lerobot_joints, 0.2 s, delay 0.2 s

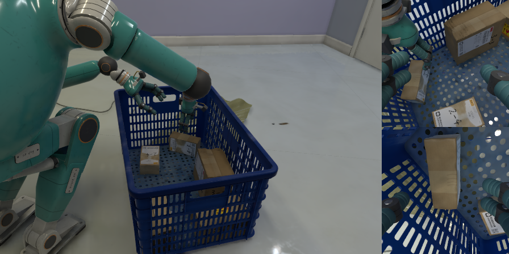R joints 74 58 -43 76 57 -60 -152, 640 -304 191, 19 7 -98, -98 -5 -19, 80, tips 0 -49 146, 12 48 147, -12 48 147. L joints 69 10 -41 96 29 -55 61, 497 -224 336, 24 -77 -60, -97 -14 -20, 78, tips 0 48 146, 12 -47 147, -12 -47 147. Torso joints 34. Camera -421 -727 882, 79 31 -53, 39 -92 6
{"right_j1.pos": 74.3, "right_j2.pos": 57.8, "right_j3.pos": -43.2, "right_j4.pos": 75.7, "right_j5.pos": 57.5, "right_j6.pos": -59.9, "right_j7.pos": -151.8, "right_grip.pos": 63, "right_thumb_x.pos": 0.0, "right_thumb_y.pos": -49.1, "right_thumb_z.pos": 145.7, "right_index_x.pos": 11.5, "right_index_y.pos": 47.8, "right_index_z.pos": 146.7, "right_middle_x.pos": -11.5, "right_middle_y.pos": 47.8, "right_middle_z.pos": 146.7, "left_j1.pos": 69.4, "left_j2.pos": 9.6, "left_j3.pos": -40.9, "left_j4.pos": 95.6, "left_j5.pos": 29.2, "left_j6.pos": -55.3, "left_j7.pos": 61.0, "left_grip.pos": 62, "left_thumb_x.pos": 0.0, "left_thumb_y.pos": 48.3, "left_thumb_z.pos": 146.0, "left_index_x.pos": 11.5, "left_index_y.pos": -46.8, "left_index_z.pos": 146.9, "left_middle_x.pos": -11.5, "left_middle_y.pos": -46.8, "left_middle_z.pos": 146.9, "t1.pos": 34.1}

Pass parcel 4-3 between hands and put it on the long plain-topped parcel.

{"right_j1.pos": 74.0, "right_j2.pos": 58.1, "right_j3.pos": -43.1, "right_j4.pos": 76.4, "right_j5.pos": 57.3, "right_j6.pos": -59.9, "right_j7.pos": -151.4, "right_grip.pos": 63, "right_thumb_x.pos": 0.0, "right_thumb_y.pos": -49.3, "right_thumb_z.pos": 145.6, "right_index_x.pos": 11.5, "right_index_y.pos": 47.8, "right_index_z.pos": 146.8, "right_middle_x.pos": -11.5, "right_middle_y.pos": 47.8, "right_middle_z.pos": 146.8, "left_j1.pos": 67.6, "left_j2.pos": 7.5, "left_j3.pos": -38.7, "left_j4.pos": 95.9, "left_j5.pos": 28.2, "left_j6.pos": -56.8, "left_j7.pos": 58.2, "left_grip.pos": 62, "left_thumb_x.pos": 0.0, "left_thumb_y.pos": 47.3, "left_thumb_z.pos": 146.0, "left_index_x.pos": 11.5, "left_index_y.pos": -47.2, "left_index_z.pos": 146.9, "left_middle_x.pos": -11.5, "left_middle_y.pos": -47.2, "left_middle_z.pos": 146.9, "t1.pos": 15.6}
